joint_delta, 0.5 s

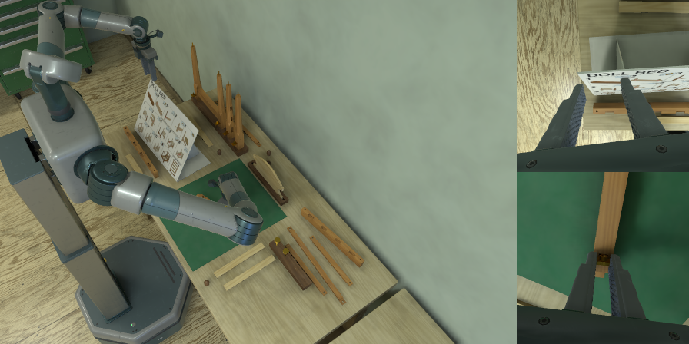R joints 67 44 -109 108 -122 62 -35, 488 -239 824, 3 1 -100, 94 34 3, 17. L joints 100 75 -110 111 -92 79 -136, 502 482 1080, 1 0 -100, 14 -99 0, 48. Torso joints 873. Base. Camera 5 -1095 2448, 35 49 -80, 83 -56 2

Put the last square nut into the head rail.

R502486499476532506480483 L500501500500500500500500 B500500500
